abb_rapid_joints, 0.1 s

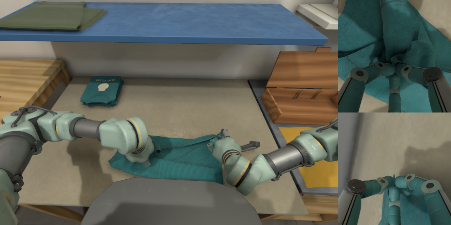R joints 73 39 -123 139 37 -118 -17, 449 -176 48, 81 0 -58, -58 14 -80, 2, tips 0 -10 144, 8 4 143, -7 4 143. L joints 65 33 -88 136 95 -124 -68, 373 112 39, 26 0 -97, 83 -50 22, 1, tips 0 9 144, 7 -4 143, -7 -4 143. Torso joints 361. Base. Head 3 49. Camera 104 3 592, 66 3 -75, 5 -100 0
T_ROB_R: MoveAbsJ [73.3,39.3,-122.8,138.9,37.0,-118.5,-17.5], vmax, fine, tool0;
T_ROB_R: g_MoveTo 2.0;
T_ROB_R: Set_thumb [0.0,-9.6,144.0];
T_ROB_R: Set_index [7.9,4.0,142.9];
T_ROB_R: Set_middle [-7.4,4.0,143.1];
T_ROB_L: MoveAbsJ [64.5,32.7,-87.7,135.6,94.7,-124.2,-68.1], vmax, fine, tool0;
T_ROB_L: g_MoveTo 1.2;
T_ROB_L: Set_thumb [0.0,9.3,143.9];
T_ROB_L: Set_index [7.3,-3.8,143.2];
T_ROB_L: Set_middle [-7.3,-4.0,143.2];
Set_torso [360.6];
Set_base [0.0,0.0,0.0];
Set_head [2.8,48.7];

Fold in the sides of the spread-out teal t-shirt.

T_ROB_R: MoveAbsJ [70.9,39.3,-122.0,141.0,37.7,-123.3,-15.8], vmax, fine, tool0;
T_ROB_R: g_MoveTo 14.0;
T_ROB_R: Set_thumb [0.0,9.2,132.0];
T_ROB_R: Set_index [-14.8,-8.9,125.0];
T_ROB_R: Set_middle [16.5,-9.1,124.1];
T_ROB_L: g_MoveTo 15.6;
T_ROB_L: Set_thumb [0.0,-9.1,132.0];
T_ROB_L: Set_index [-16.9,9.1,124.1];
T_ROB_L: Set_middle [16.2,8.9,125.0];
